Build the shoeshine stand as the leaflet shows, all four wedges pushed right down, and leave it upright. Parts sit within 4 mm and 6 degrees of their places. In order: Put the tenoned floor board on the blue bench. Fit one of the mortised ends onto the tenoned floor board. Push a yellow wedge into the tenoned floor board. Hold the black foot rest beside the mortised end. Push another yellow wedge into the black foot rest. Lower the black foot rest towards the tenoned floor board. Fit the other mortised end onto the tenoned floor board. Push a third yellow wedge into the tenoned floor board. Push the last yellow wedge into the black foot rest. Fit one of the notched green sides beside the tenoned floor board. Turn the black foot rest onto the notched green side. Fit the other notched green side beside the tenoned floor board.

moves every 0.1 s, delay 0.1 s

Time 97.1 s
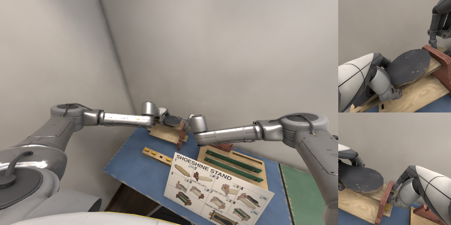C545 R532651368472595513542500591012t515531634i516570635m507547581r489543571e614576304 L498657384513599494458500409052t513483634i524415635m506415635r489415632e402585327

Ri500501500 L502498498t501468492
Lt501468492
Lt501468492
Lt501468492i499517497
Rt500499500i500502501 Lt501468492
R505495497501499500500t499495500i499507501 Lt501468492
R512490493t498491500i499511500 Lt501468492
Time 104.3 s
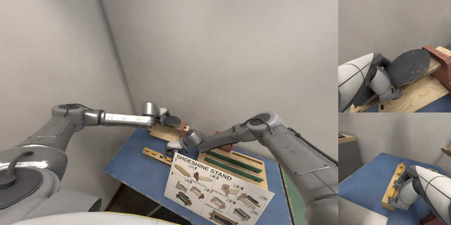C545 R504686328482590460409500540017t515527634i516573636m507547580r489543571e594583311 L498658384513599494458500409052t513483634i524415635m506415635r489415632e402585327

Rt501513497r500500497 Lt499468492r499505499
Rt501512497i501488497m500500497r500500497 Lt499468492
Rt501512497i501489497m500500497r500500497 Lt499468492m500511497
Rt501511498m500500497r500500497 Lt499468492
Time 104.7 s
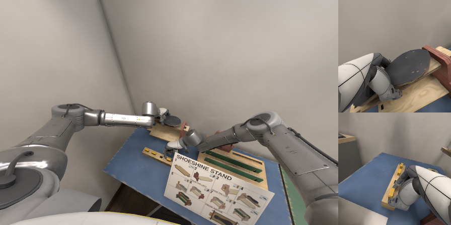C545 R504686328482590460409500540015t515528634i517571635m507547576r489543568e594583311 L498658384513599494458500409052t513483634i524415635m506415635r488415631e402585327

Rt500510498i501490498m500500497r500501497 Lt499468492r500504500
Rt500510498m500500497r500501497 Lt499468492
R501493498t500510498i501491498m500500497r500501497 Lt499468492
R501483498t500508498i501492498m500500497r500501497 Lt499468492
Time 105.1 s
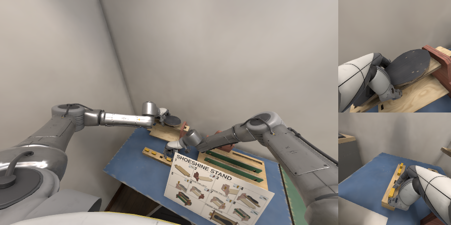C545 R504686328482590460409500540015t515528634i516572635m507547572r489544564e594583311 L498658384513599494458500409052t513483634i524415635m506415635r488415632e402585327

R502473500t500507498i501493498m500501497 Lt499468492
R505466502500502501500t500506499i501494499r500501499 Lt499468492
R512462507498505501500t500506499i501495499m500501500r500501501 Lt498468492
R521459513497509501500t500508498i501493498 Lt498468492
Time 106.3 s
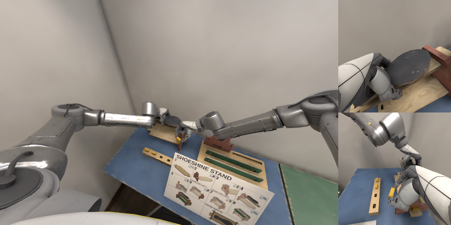C545 R520646344462587469437500577015t515529634i517572635m507548568r489546561e620555305 L498657384513599494458500409052t513483634i524415635m506415635r489415631e402585327

R506490509502518499500t500511498e507505494 Lt498468492
R506491508502518499500t500510498i501491498e506503495 Lt498468492r500504500
R508492508501518499500t500509498i501492498 Lt498468492
R509492509501518500500t500508498 Lt498468492
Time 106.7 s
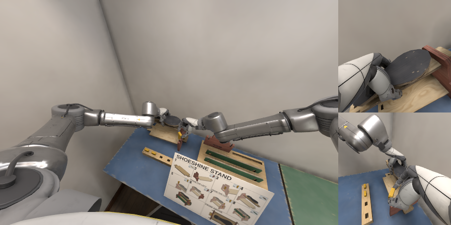C545 R523642349457589482460499592016t515528634i516572635m507548568r489547560e624556301 L498657384513599494458500409052t513483634i524415635m506415635r489415631e402585327

R510493509501518500500t500507499i501493499m500500501r500499501 Lt498468492
R512494508501518500500t499507499 Lt498468492
R514494508501519500500t499507499i501494499m500500502r500499502 Lt498468492
R514494509500519500500t499506499e501502499 Lt498468492
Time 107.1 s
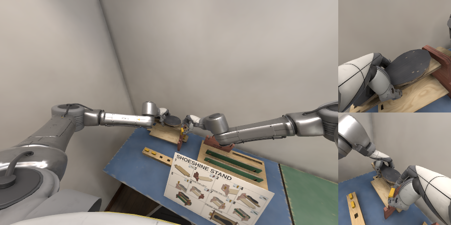C545 R527639354454589495486498599016t515528634i516572636m507548568r489546561e627558298 L498657384513599494458500409052t513483634i524415635m506415635r489415631e402585327

R515495509500518500500t499504499i501496499m500499503r500499502 Lt498468492
R516494509500518500500t499503499m500499503r500499503 Lt498468492
R516495508499518500500t499503499i500497499m500499504r500499503 Lt498468492
R516495509499518500500t499503499m500500504r500499503 Lt498468492
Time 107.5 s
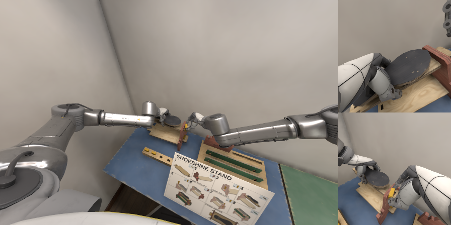C545 R534637359454588508514499599016t515528634i517572636m507547571r489545563e629559297 L498657384513599494458500409052t513483634i524415635m506415635r489415631e402585327

R512497510500517500500t499506499i500495499e493501506 Lt498468492
R504502511500515500500t499508498i501492498m500501500r500500499 Lt498468492
R495505510500510500500t500510498i502491498m500500497r500501497 Lt498468492
R489507508t500509498 Lt498468492
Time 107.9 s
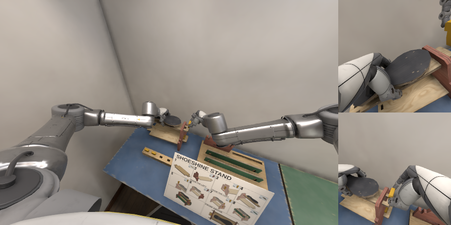C545 R538637365457588519540500591015t515528634i516572635m507548574r489544565e625562300 L498657384513599494458500409052t513483634i524415635m506415635r489415631e402585327

R489506504t499509498i501491498m500500497r500501497 Lt498468492
Rt500509498m500500497 Lt498468492
Rt500509498r500501498 Lt498468492
Rt499509498m500501498 Lt498468492
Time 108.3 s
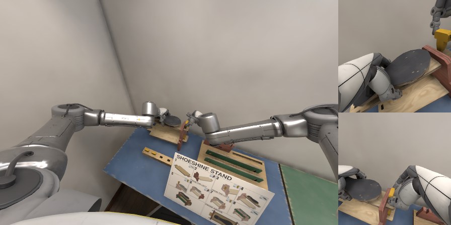C545 R535639367458588519542500591015t515528634i516572635m507547570r489546562e622564301 L498657384513599494458500409052t513483634i524415635m506415635r489415631e402585327

Rt499509498m500501498r500501499 Lt498468492
Rt499509498 Lt498468492
R500499499t499509498 Lt498468492
R499501500t499509498 Lt498468492
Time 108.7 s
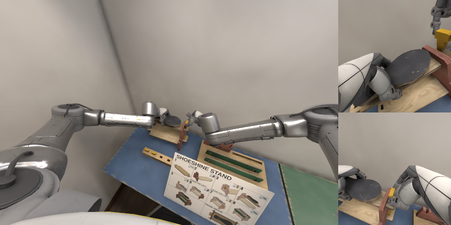C545 R535639367457588520542500591016t515528634i516572635m507548568r489547561e622564302 L498657384513599494458500409052t513483634i524415635m506415635r489415631e402585327

R498502500500500501500t499508498 Lt498468492
R498504500t499508498 Lt498468492
R498504500t499508498 Lt498468492
R499504499t499509498 Lt498468492
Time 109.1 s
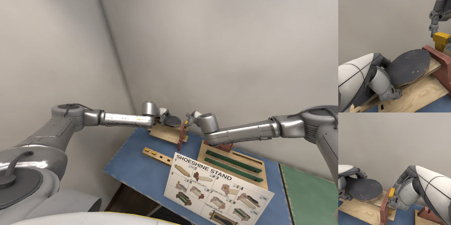C545 R534641368457588519542501591016t515528634i516572635m507548568r489547560e621565302 L498657384513599494458500409052t513483634i524415635m506415635r489415631e402585327

R500503499t499509498 Lt497468492
R501504498500500498500t499509498 Lt497468492
R501504498499500497500t499509498 Lt497468492
R500505499499500497500t499509498e491497507 Lt497468492
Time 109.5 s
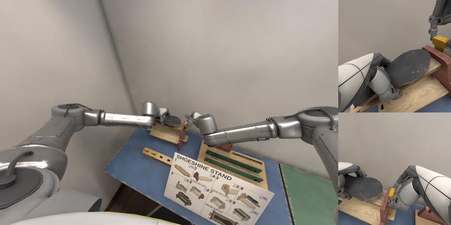C545 R534643368458589519542500591016t515528634i516572635m507548568r489547560e620567302 L498657384513599494458500409052t513483634i524415635m506415635r489415631e402585327

R499507499499500497500t499509498 Lt497468492
R500508499499500497500t499509498 Lt497468492
R501509498499500498500t499509498 Lt497468492
R501508498499500498500t499509498 Lt497468492
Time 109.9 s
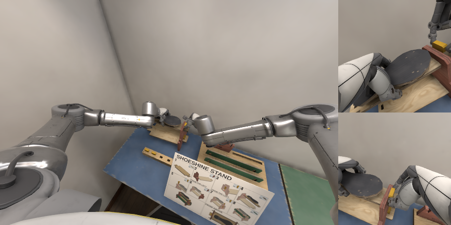C545 R534647368462591517542500591016t515528634i516572635m507548568r489547560e618567304 L498657384513599494458500409052t513483634i524415635m506415635r489415631e402585327

R501507498t499509498 Lt497468492
R501506498t499509498 Lt497468492
R501505498t499509498 Lt497468492
R501504499t499509498 Lt497468492
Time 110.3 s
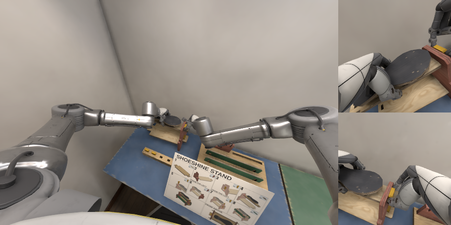C545 R534650368463592517542500591016t515528634i516572635m507548568r489547560e617569304 L498657384513599494458500409052t513483634i524415635m506415635r489415631e402585327

R501503498t499509498 Lt497468492
R501501498t498509498 Lt497468492
Rt498509498 Lt497468492
Rt498509498 Lt497468492
Rt498509498 Lt497468492
Rt498509498 Lt497468492
Rt498509498 Lt497468492
Rt498509498 Lt497468492
Rt498509498 Lt497468492i500517498
Rt499504499i501496499 Lt497468492
R502500498t500499500i500501500 Lt497468492
Lt497468492i499517497
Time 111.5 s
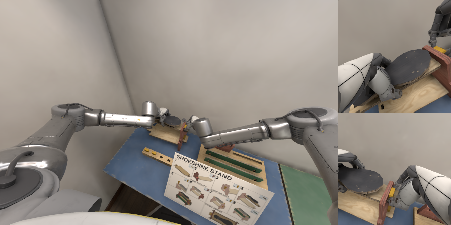C545 R534651368463592517542500591016t515528634i516572635m507548568r489547560e616570304 L498657384513599494458500409052t513483634i525415636m507415635r489415631e402585327

Lt497469492
Rt500499500i500501500 Lt497469492
Rt500499500i500502500 Lt497469492i499516497
Rt499496500i500504500 Lt497469492
Rm500500501r500500501 Lt497469492
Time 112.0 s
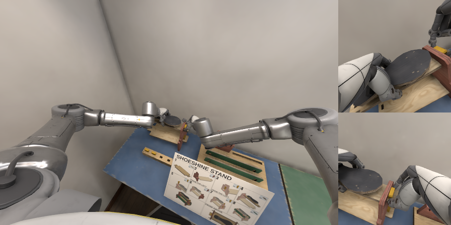C545 R534651368463592517542500591019t515526634i516575635m507548568r489547560e617570304 L498657384513599494458500409052t513484634i525415636m507415635r489415632e402585327

Rt500498500i500503500m500499506r500498505 Lt497469492
Rm500498508r500497507 Lt497468492
R502497498m500498508r500497507 Lt497468492
R503495497m499500506r500499505 Lt497468492
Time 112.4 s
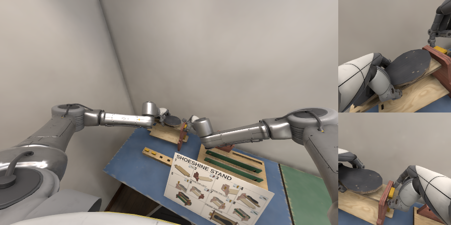C545 R534651368463592517542500591023t514523634i516578635m507547574r489544566e617570304 L498657384513599494458500409052t513483634i525415636m507415635r489415632e402585327

R507489495m499501504r500500504e505490499 Lt497468492
R512481493m500500502e510482497 Lt497468492
R520473490499500498500m500500502 L501498498t497468492
R529469485497500495500 Lt497468492
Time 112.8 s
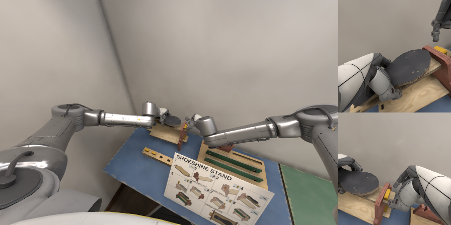C545 R538646366464592517542500591023t514523634i516579635m507546579r489544571e620566303 L498658384513599494458500409052t513483634i525415636m507415635r489415632e402585327

R535468481496500491500e518459490 L500499498t497468492
R538468479495500488500e517454490 L499500499499500499500t497469492
R541471480495499488500e517457485 L498502500499500497500t497469492
R544476480495499488500e517463481 L496503500498500496500t497468492
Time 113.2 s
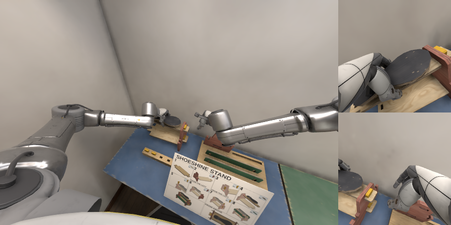C545 R556631357478597511542499591023t514523634i516579635m507546580r489544571e630545296 L498659384515599493458500409052t513484634i525415635m507415635r489415632e402586326

R546481480495500490500e520471476 L496502500498500496500t497468492
R548488480496500491500e522478472 L496503500498500497500t497468492
R550492482497500493500e522482469 L497502501499501497500t497468492
R552496483498500494500e524487465 L497503501499501496500t497468492
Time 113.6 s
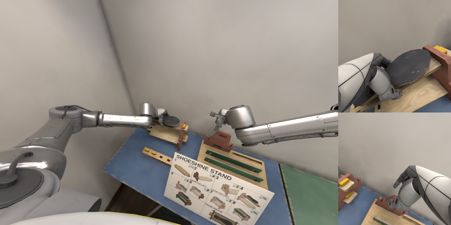C545 R574625350490599506541498591023t514523634i516579635m507546580r489544571e638536287 L497660385520597490458499409052t513483634i525415635m507415635r489415632e400586326

R552498483498500495500e523490463 L495503500498500496500t497468492
R552500482498500495500e520493463 L495504500498500496500t497468492
R550500481498500495500e518492463 L495504501499500496500t497468492
R549498480498500495500e515492463 L495504501498500496500t497468492
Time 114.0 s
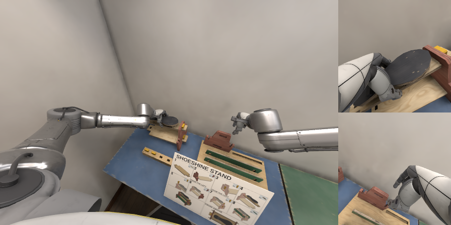C545 R597625343497600504541498591023t514523634i516579635m507546580r489544571e647532270 L495662385526596488458500409052t513483634i525415635m507415635r489415631e398587324

R547496477497500493500e513491464 L495503500498500497500t497468492
R545493474496500492500e509490466 L496503500499500497500t497468492
R541489470495500490500e507488467 L497502500499500498500t497468492
R536486466493500488500e504488471 Lt498468492
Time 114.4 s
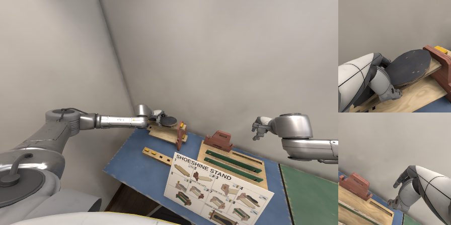C545 R617623333507600499541498591023t514523634i516579635m507546580r489544571e653528253 L493664386531594486458500409052t513484634i525415635m507415635r489415632e397588323

R529486469493500488500 Lt498468492
R520489475494500490500 Lt498468492
R511493485496500494500 Lt498468492
R504497494 Lt498468492
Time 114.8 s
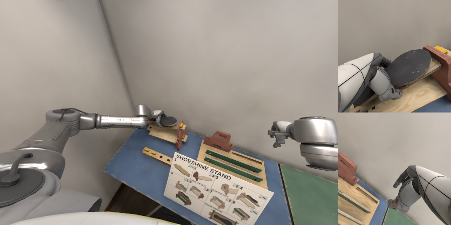C545 R629618321522597491540499592023t514523634i516579635m507546580r489544571e655524241 L493665387531594486458500409052t513484634i525415635m507415635r489415632e397588324

Lt498468492
R500499499 Lt498468492
Lt498468493m500510498
Rt500499501i500502501 Lt498468493
Rt498492502i501509502m499501512r500499505 Lt498468492
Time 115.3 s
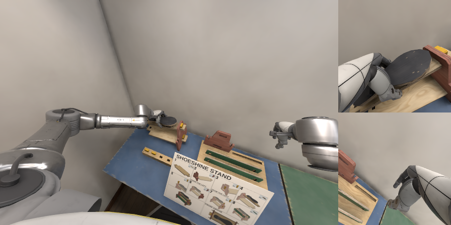C545 R630618320523597490540500592023t514523634i516579635m507546580r489544571e655524239 L494665386531594485458500409052t513484634i525415635m507415635r489415632e397588323

Rt497480502i501520502m499510534r499500526 Lt498468492
Rt496474500i503525500m498541550r498529554 Lt498468492
Rt496476497i506519498m501562540r498559553 Lt498468492
Rt498485497i505513497m501554519r501559531 Lt498468492
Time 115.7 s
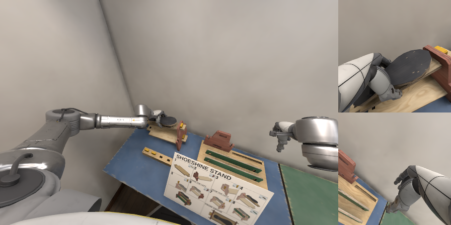C545 R630618320523597490540500592069t510501636i519603637m505570626r488555615e655524239 L493665386531594485458500409052t513484634i525415635m507415635r489415632e397588323

Ri505507498m501527503r501537506 Lt498468492i498516497
Rm500510500r501517498 Lt498468492
Rr500511499 Lt498468492
Rm500502500 Lt498468492
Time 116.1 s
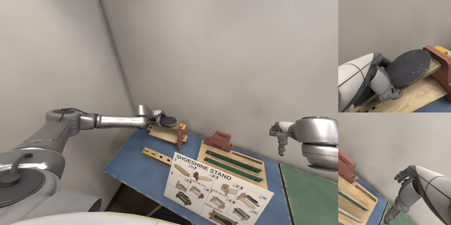C545 R630618320523597490540500592104t509490633i524612635m506610635r488606632e655524239 L494665386531594485458500409052t513484634i524415635m507415635r489415632e397588323

Lt498468492
Lt498468492
Lt498468492
Lt498468492
Lt498468492
Lt498468492
Lt498468492
Lt498468492
Lt498483497i500508499m500505499r500502500
Lt500499500i500501500m500501500r500501500
Lt500501500i500499500m500499500r500499500
hold
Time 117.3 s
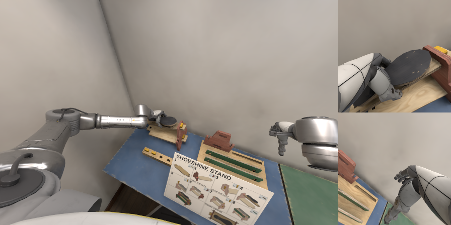C545 R630618320523597490540500592104t509490633i525612635m506612635r488613632e655524239 L493665386531594485458500409055t513485634i525415635m507414635r489414632e397588323

L499499498t500499500i500499500m500499500r500498500
Lt500500499i500499500m500499500r500498500
L499500499t499504500i500495500m500495500r500495500
Lt499509500i500491500m500490500r500492500
Lt498509500i500489500m500489500r500490500
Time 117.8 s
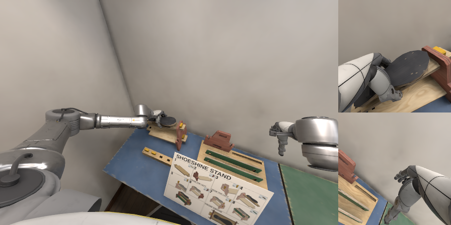C545 R630618320523597490540500592104t509490633i525612635m506612635r488613632e655524240 L493665386531594485458500409059t512487633i525412635m507412635r489411632e397588324

Lt499508500i500491500m500491500r500491500
Lt499504500i500497500m500496500r500496500
Lm499500500
hold
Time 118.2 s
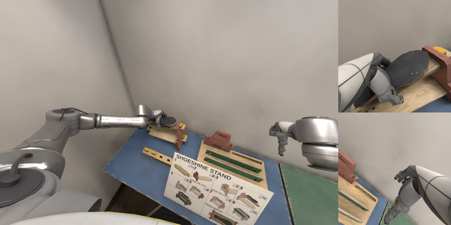C545 R630618320523597490540500592104t509490633i525612635m506612635r488613632e655524240 L493665386531594485458500409081t511497634i525401636m507400635r489401632e397588324

Lt500499500m500501500
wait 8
L498494500
L495484501
L491474502
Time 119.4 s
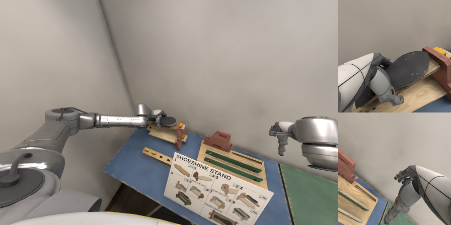C545 R630618320523597490540500592104t509490633i525612635m506612635r488613632e655524240 L493663387531594485458500409079t511497634i525401636m507401635r489401632e397587324

L489466504
L491464504496500500500
L498466502490500501500
R499499499 L506471500485500502500
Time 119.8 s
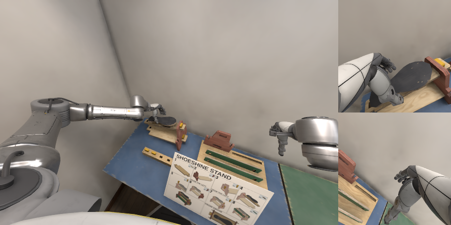C545 R630618320523597490540500592104t509490633i525612635m506612635r488613632e655524240 L490649388531593482458496409079t511497634i525401636m507401635r489401632e393576325

L511478498483500503500e522459523
L514482496482500503500
L514483496482500503500
L517482493482501502500
